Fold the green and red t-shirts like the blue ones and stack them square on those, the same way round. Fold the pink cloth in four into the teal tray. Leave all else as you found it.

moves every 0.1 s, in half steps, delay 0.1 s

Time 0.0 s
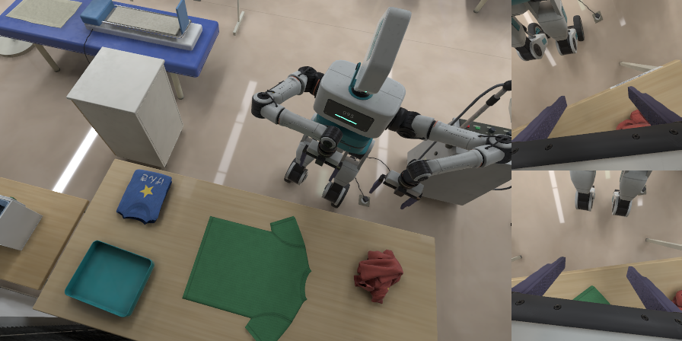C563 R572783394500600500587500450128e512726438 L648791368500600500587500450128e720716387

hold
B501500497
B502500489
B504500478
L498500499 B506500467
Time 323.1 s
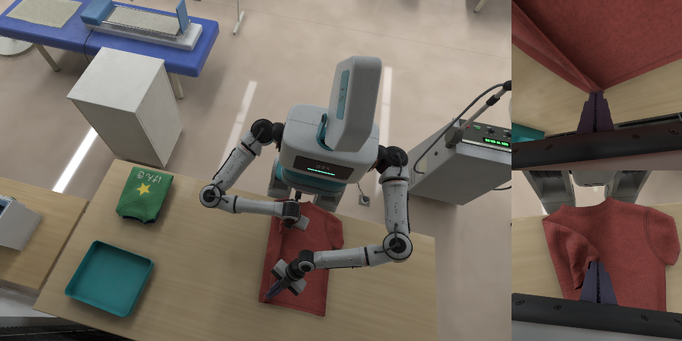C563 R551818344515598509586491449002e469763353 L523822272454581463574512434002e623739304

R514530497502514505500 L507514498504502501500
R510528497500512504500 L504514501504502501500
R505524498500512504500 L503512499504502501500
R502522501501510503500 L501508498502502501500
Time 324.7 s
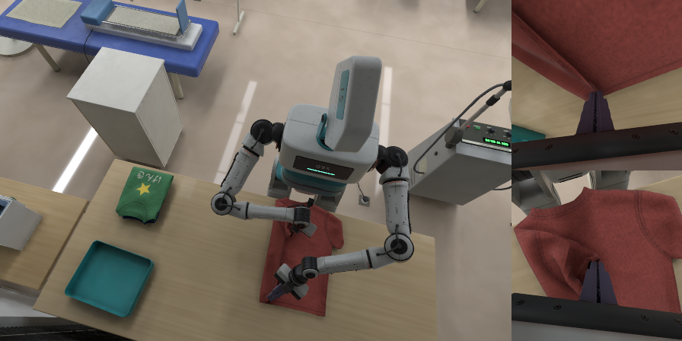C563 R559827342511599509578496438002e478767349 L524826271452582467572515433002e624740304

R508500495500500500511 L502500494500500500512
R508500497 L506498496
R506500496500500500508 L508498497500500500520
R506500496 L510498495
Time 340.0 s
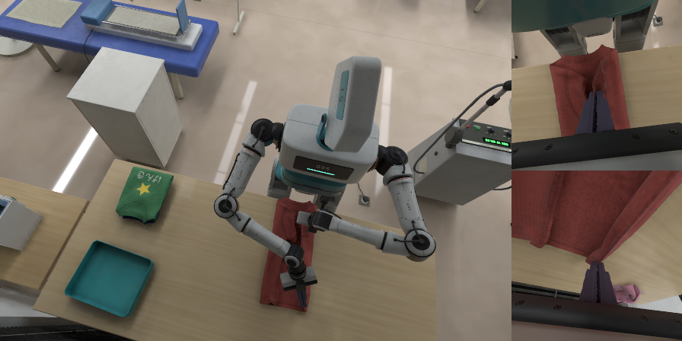C563 R556821264523581446596488524003e479757344 L560815349495596529597511480003e629730304

R491516501503496497500 L481530504497506497500
R494516500501498496500 L487528501497504497500
R494514500501498496500 L490526503500504496500
R497512501501498496500 L495524502500504496500
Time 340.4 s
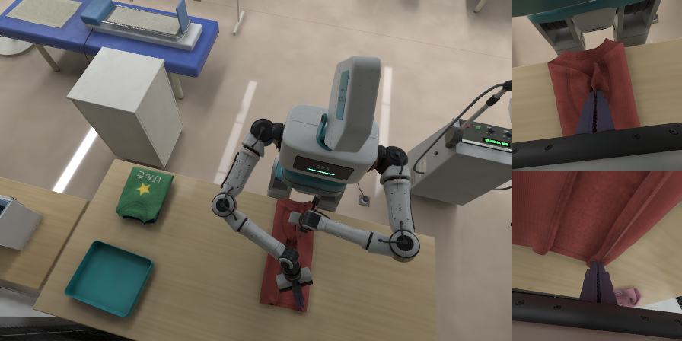C563 R554824264526581448596486526003e478758345 L556821349500596527597507476003e622733304

R499510502503498497500 L497520501
L500512500498502499500
hold
hold
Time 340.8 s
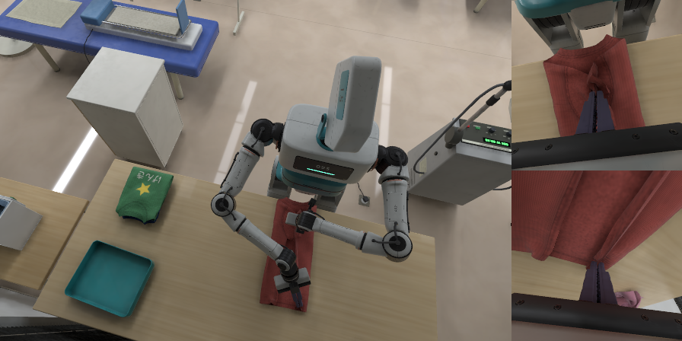C563 R554826265528581449595484526003e477759345 L556825350502596526596505474003e620735304

hold
R500500500500500500510 L498500499500500500510
R498500499 L498500499500500500508
R496500499 L496500500
R494498500500500500519 L493500502500500500512
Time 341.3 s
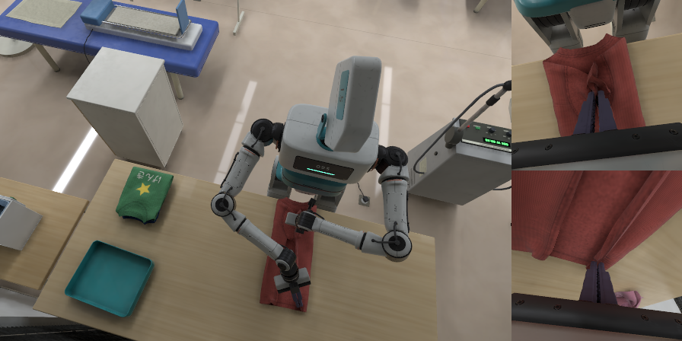C563 R554826265528581449595484526003e477758345 L555824350502596526597505474013e619735304

R491498501 L490500503
R489498500 L490500503
R485500501499502502500 L487498501501500503500
R480500501499504502500 L482498502502498505500
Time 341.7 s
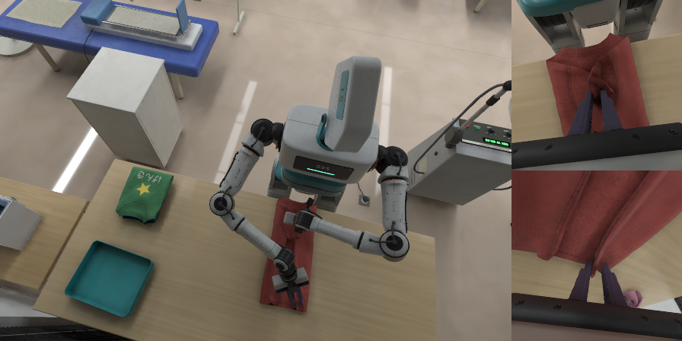C563 R551825265527581449595485526022e476758346 L553824350501596527596506474020e618735304

R478500502501504503500 L477498504502498507500
R475500503501506503500 L474498505501498509500
R470500506500506504500 L474496507503498510500
R466502506500506504500 L476496506503498510500
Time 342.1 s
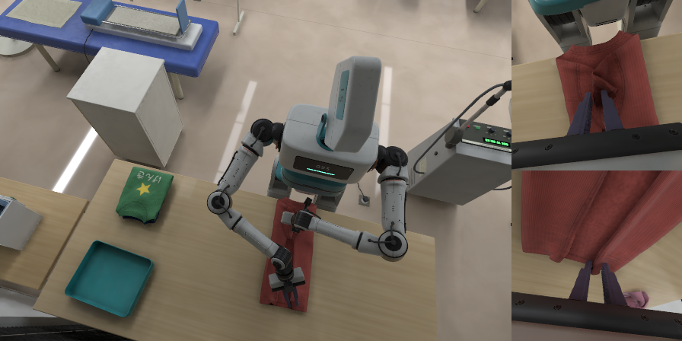C563 R546825265523582448597487522022e473757348 L548824351495596528596512476020e617736305

R463500507504506501500 L482496502503498510500
R460498510506506500500 L489494500503496510500
R459490518510506497500 L499486497502496511500
R457480528513508494500 L509478493501496513500e543486495
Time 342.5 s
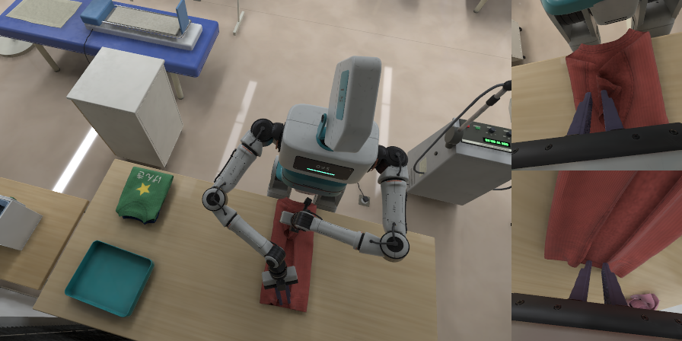C563 R537825268521584451598486517022e468756351 L545822351487595530596520479020e621737304

R453468538516508491500 L521468489503496514500
R449458545516508491500 L531460486503496514500
R446450552516508491500 L539452483503498514500
R444446556516506491500 L544448480504498512500
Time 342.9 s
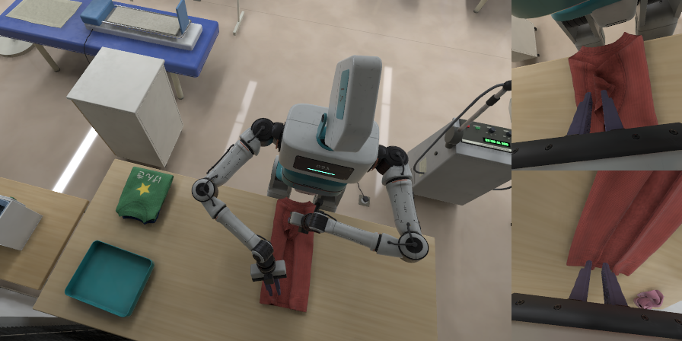C563 R526816278524588459597478508022e457749358 L551813348476592531593531482020e637733304

R453452549516506493500 L540456485503498510500
R465464536510504495500 L530468488502498507500
R481482521 L517484494
L505494498
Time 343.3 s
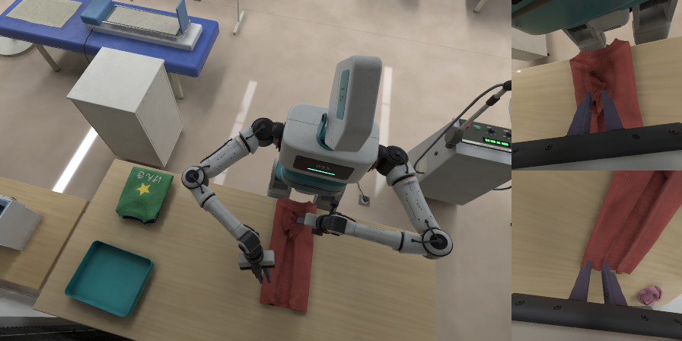C563 R518808286526590465596474504022e450745365 L558806346470590532592536483020e650731306

R498500499502500501500 L500500500
hold
hold
R499500497505506498500 L503502499501500503500
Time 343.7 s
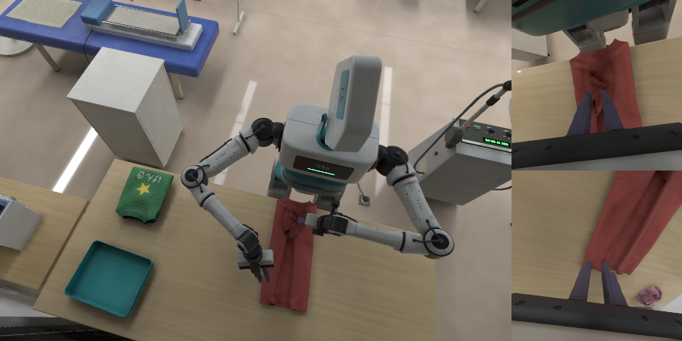C563 R518808286526590465597474504022e450745365 L558806345470590532592536483020e650731306

R498500495510512495500 L506502500500498504500
R497502492513518494500 L511504500502498505500
R495502490518522492500 L513504501502500507500
R494502489521524491500 L513504501502500507500
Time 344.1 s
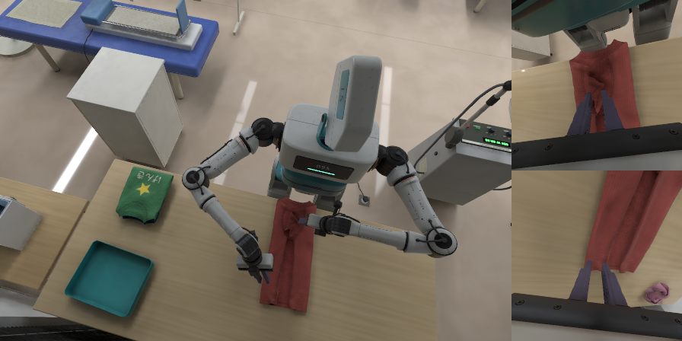C563 R517808284526592472595470489022e453745362 L560807345466588532590540484020e655733308

R495502490521524491503 L511506500502498507500
R495502492518524492500 L511506500502498507500
R495500492518524492500 L511506500501498509503
R495500492521524491500 L511506500501498509500
